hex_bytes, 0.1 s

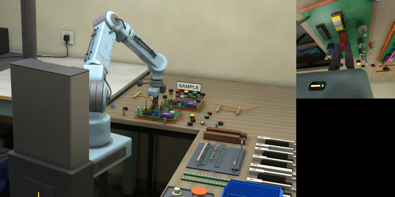R 63 716 2231, 1 100 0, 30 0 95, 11. Base. Camera 775, 1 30 96, 100 -4 0

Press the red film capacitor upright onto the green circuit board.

80B80281A800800800FFF800800800
